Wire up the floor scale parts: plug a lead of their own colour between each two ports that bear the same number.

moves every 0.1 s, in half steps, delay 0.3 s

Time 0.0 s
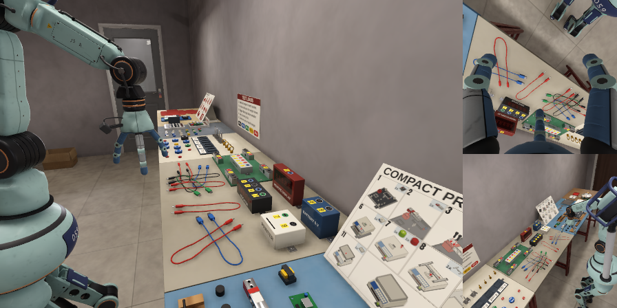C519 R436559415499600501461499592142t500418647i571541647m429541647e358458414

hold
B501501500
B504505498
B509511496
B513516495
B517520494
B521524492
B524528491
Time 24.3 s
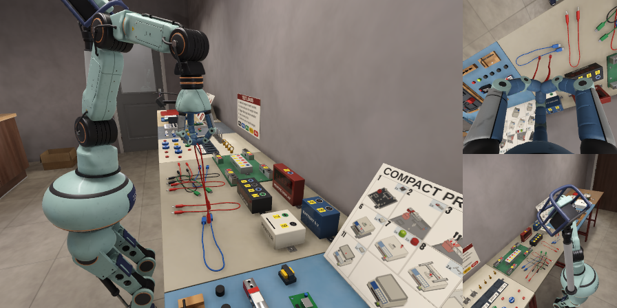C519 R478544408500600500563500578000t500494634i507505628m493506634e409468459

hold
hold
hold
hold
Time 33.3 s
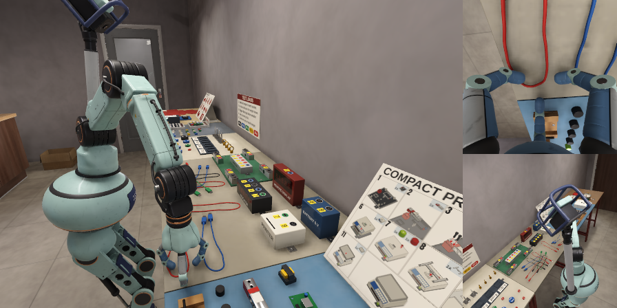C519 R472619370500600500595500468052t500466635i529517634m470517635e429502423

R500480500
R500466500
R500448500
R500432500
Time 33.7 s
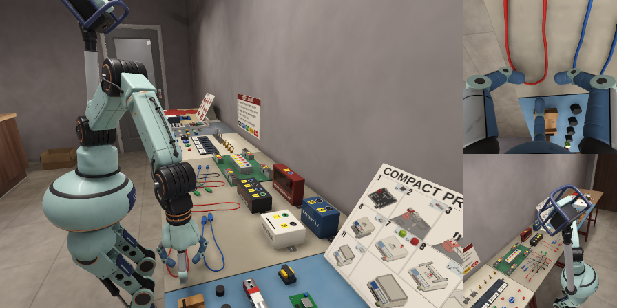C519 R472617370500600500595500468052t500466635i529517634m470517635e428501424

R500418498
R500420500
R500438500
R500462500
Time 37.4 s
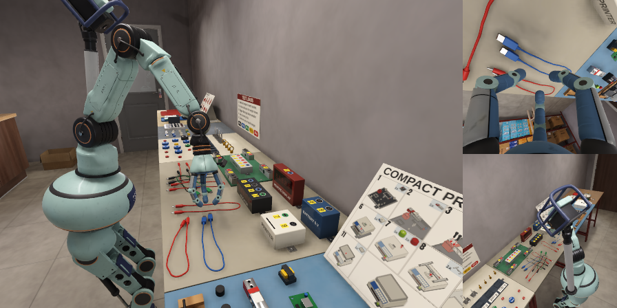C519 R483599420509593465520464409038t500469647i522513647m478513647e424475465

R500504500t500515495i486492492m514492492
Rt500497503i511506505m489506505
hold
hold
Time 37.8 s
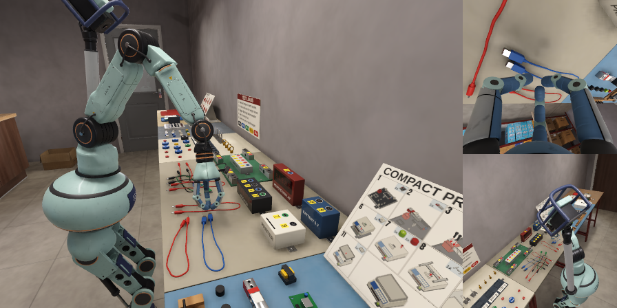C519 R483603421508594466519465408008t500483643i508505640m492504640e427478464

R498516496500504500500t500498501
R496534494500506500500
R497542492500508500500
R497540492500508500500
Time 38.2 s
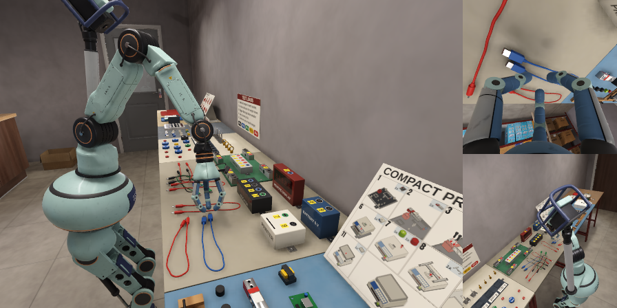C519 R483605421507594466518465408031t500476646i520511646m480511646e428479463

R496532496
R498524498
R500516500
R500512500
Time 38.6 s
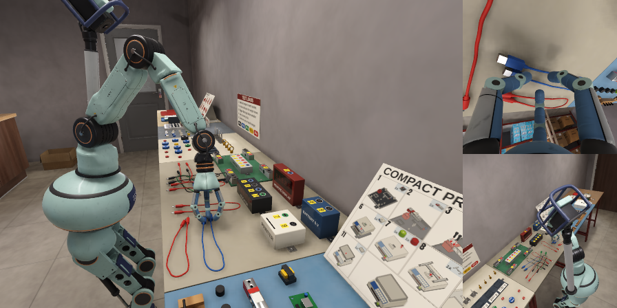C519 R483613419505594466514466407031t500476646i521512646m479511646e433484461

R504506504
R505502508
R509500513
R511500515t500499500
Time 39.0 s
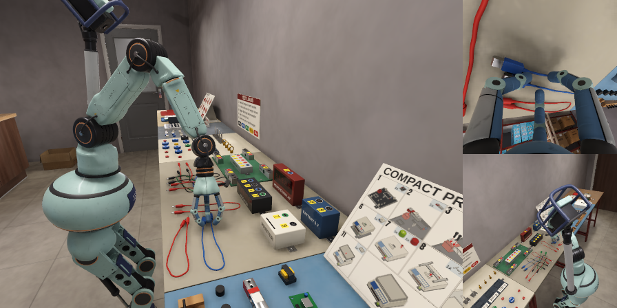C519 R483616419505594466514465407031t500477646i521512646m479511646e435485461

R515500511t500498501
R518500507
R516500505
R514500503
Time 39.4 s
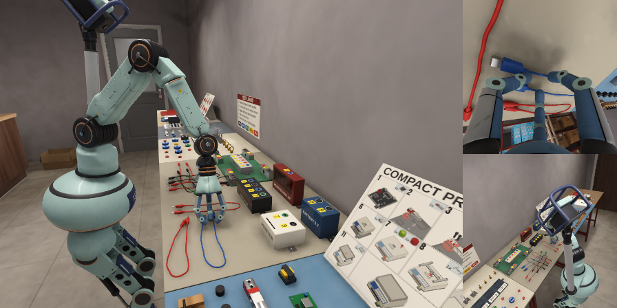C519 R486616422505594466514465407031t500476647i521512646m479511646e436486462

R506492500
R500478498
R492458495t500501499
R488442493
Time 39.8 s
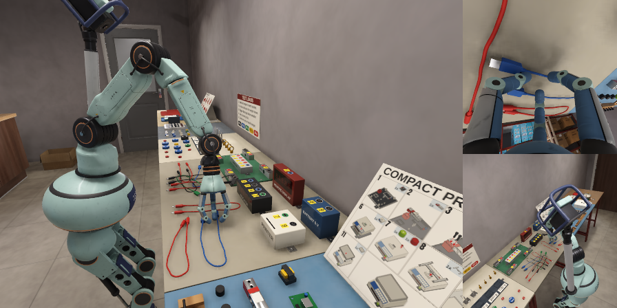C519 R488615423506594466514465407032t500475647i521512646m479511646e436486463

R490446493t500501500
R494462496
R498482496
R500494498
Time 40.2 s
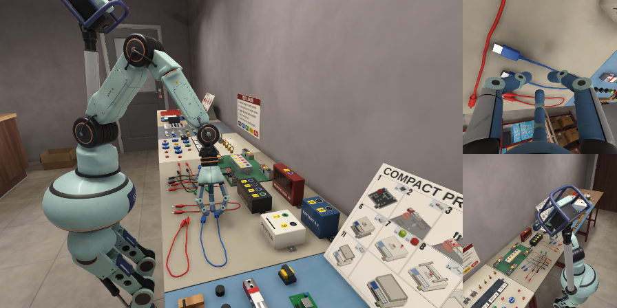C519 R486605422506594466514466407031t500476646i521512646m479511646e430480464

hold
hold
hold
R502500498505506508500
R506500494511512517500
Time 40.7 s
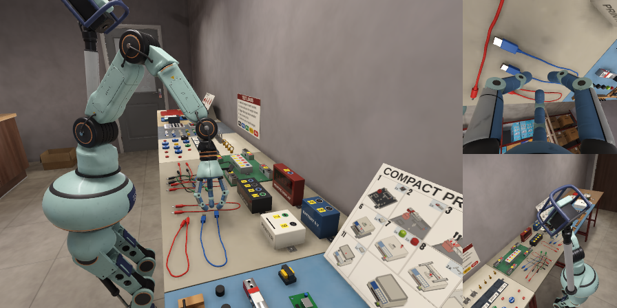C519 R486602421506594466514466407031t500476647i521512646m479511646e428479464

R511504493522516524500
R511506493534518527500
R509508493544518523500
R507510492549516518500
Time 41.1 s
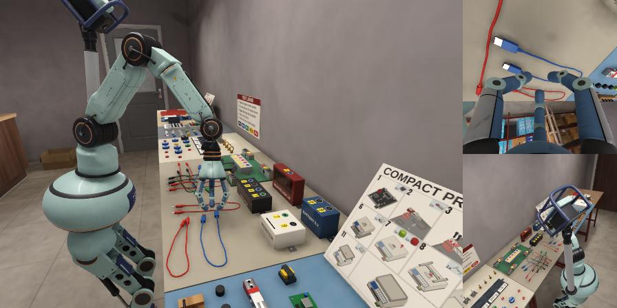C519 R487602421493597475510476403031t500476647i521512646m479511646e432483461

R507510492551512512500
R504510494554510506500
R502510494554508500500
R503510492554506496500
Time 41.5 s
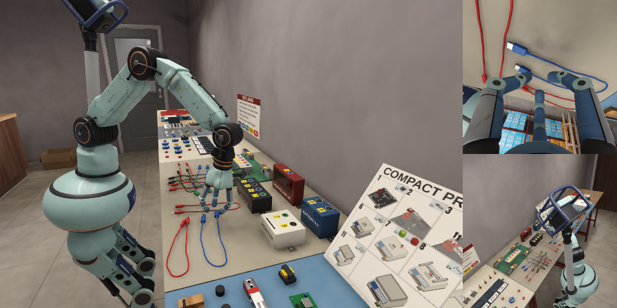C519 R488604421478597512500512401031t500476647i521512646m479511646e439495449

R502512494555504492500
R502514496553504488500
R502514496551502484500
R502516496549502482500
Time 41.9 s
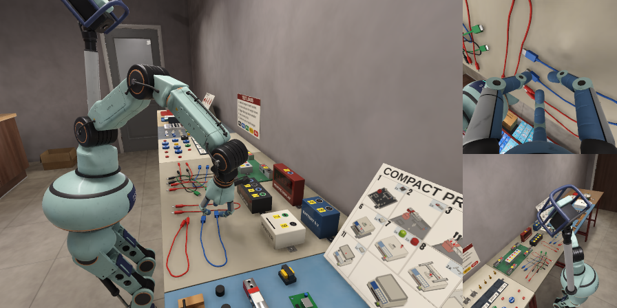C519 R489605421481584551497552415031t500476647i521512646m479511646e441509434

R502516498537500487500
R502516500523500492500
R502510502512500495500
hold
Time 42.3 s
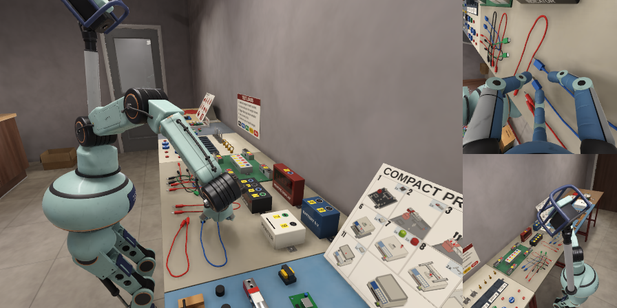C519 R490608421490563577504578437031t500476647i521512646m479511646e441524423

hold
hold
hold
R497508518t500505500i496498500m504498500
R495516536500498500500
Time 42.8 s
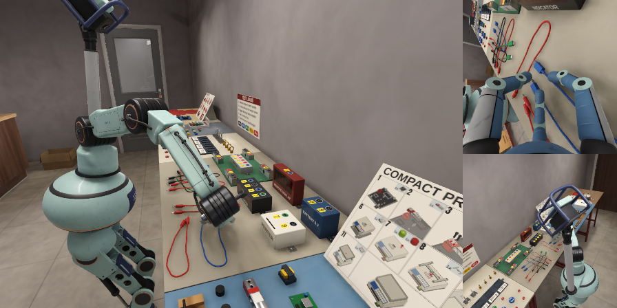C519 R490609421492559581506581442031t500476647i521512646m479511646e441527421

R497518542i496498500m504498500
R497518538500498500500t500506497i493496497m507496497
R498524524t500501500i499500500m501500500
R499526510
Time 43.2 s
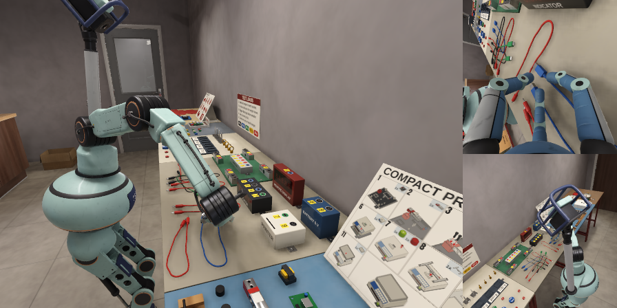C519 R490612427491559580507581442023t500481647i517510647m483510647e442525424

R500522504t500498501
R500514502
R500508500
hold
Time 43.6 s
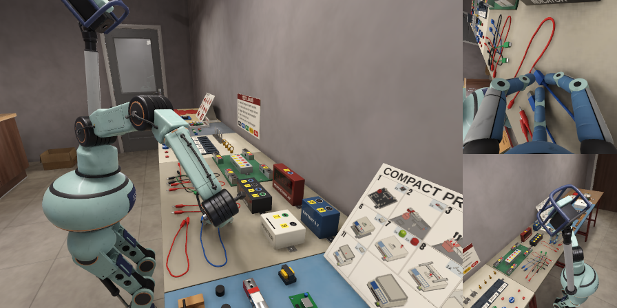C519 R490617431490559580507581442019t500482647i515507646m484507646e444526425

Ri501504502m499504502
Ri501505502m499505502
Rt500495500i493499500m507499500
Ri489499497m511499497
Rm511500497
Rt500499500i496501499m504501499
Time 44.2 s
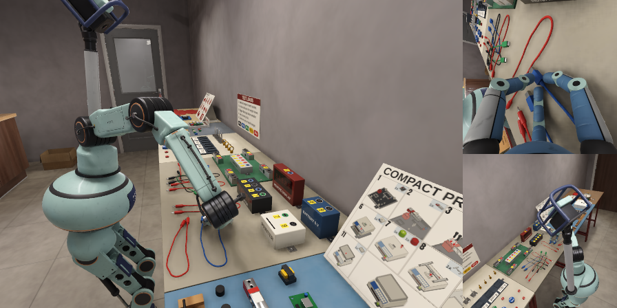C519 R490617430491559580507581442018t500481647i515505646m485505646e444527425

Ri497503500m502503500
Rm502503501
hold
Ri498503501
Rm501504501
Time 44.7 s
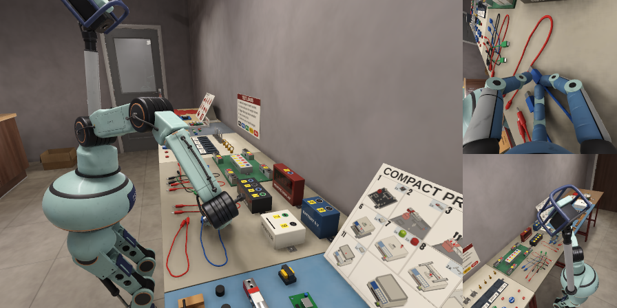C519 R490617431490559580507581442013t500477647i509504645m491504645e444527425

Ri499503501m500504501
Ri500503501m499504501
Ri501503501m498504501
hold
R500502502
R500492502
R500478500
R500452500i500501500
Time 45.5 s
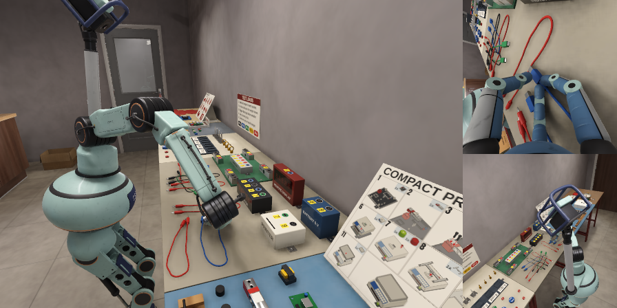C519 R490617431491559580507581442013t500477647i509505646m490505645e444527425

R500436500
R500454500
hold
hold
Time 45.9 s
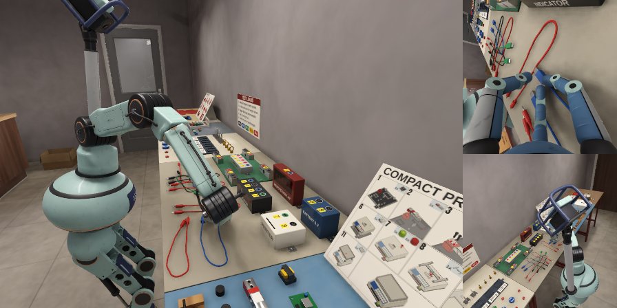C519 R490610431491559580507581442016t500477647i510507646m489508646e442520426

hold
R509508463500496500500t500499500i511505500m490504500
R515514433500492500500
R510512449m492503500
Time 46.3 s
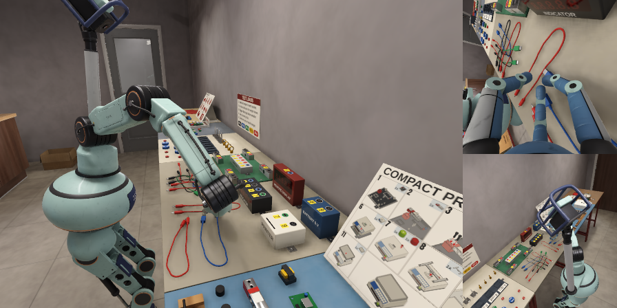C519 R490606431490559580507581442016t500477647i510507646m489508647e442519427

R503504484500498500500
hold
hold
hold
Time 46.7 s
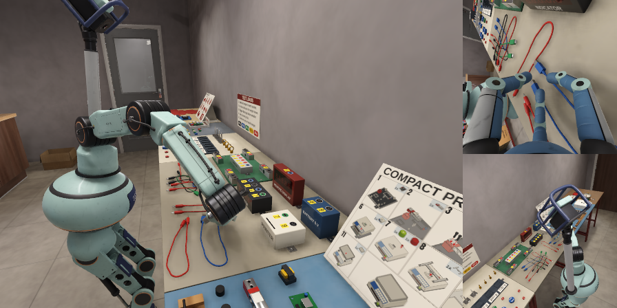C519 R492608421487559580509581442030t500476647i520512646m480512647e442530422

hold
R497508512500502500500t500505500i496498500m504497500
R494514526500504500500
R494514530500504500500i496498500m504498500
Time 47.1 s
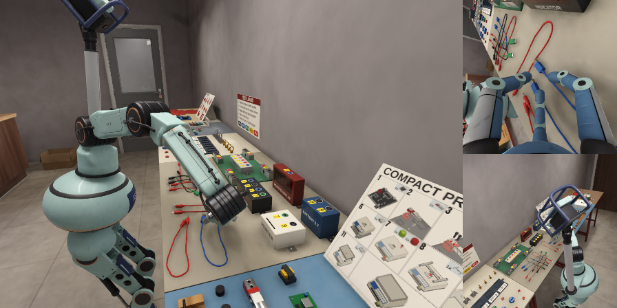C519 R491608421487559580509581442031t500476647i520512646m479512647e442530422

R496514530500504500500t500503499i496497499m504498498
R496516530500504500500t500509496i489493495m512494494
R494516528500504500500t500503499i497498499m504498499
R495520520t500506498i493496497m507496497
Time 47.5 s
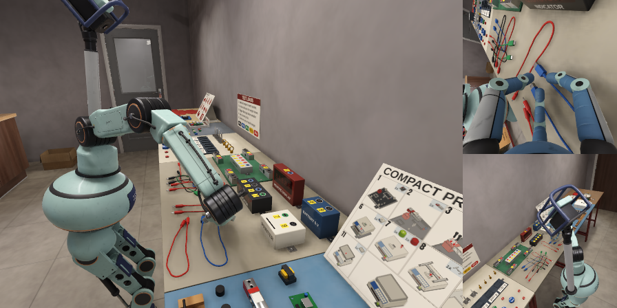C519 R490611426489559580508581442022t500481646i517510646m483510647e443526424

R499524508t500495502i506503503m494503503
R500522502t500495502m494503503
R500516500
hold
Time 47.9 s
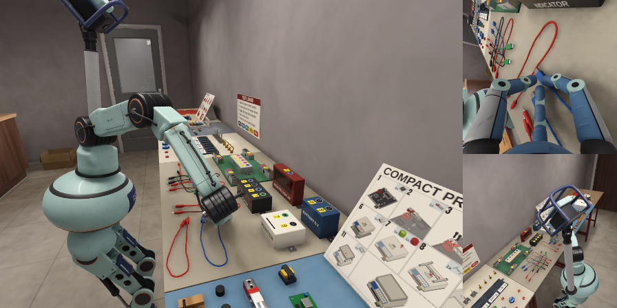C519 R490615431491559581507581442007t500487644i510506644m491506643e444525426

Ri503504502m497504502
Ri503505502m496505502
R500504502i504506502m495506502
Rt500496500i492498499m508498499
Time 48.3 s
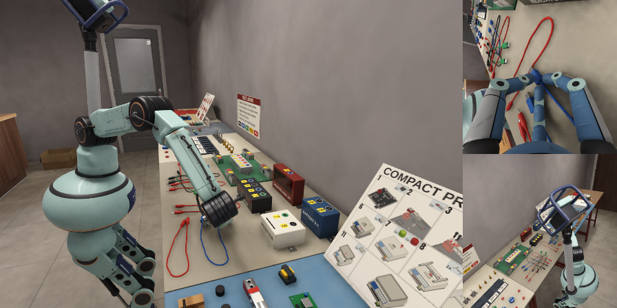C519 R490617431491559581507581442016t500482646i514506645m486506645e444526425

Ri490498497m510497497
hold
Ri496501499m504500499
Rm504501499
Ri497502500
Rm503501499
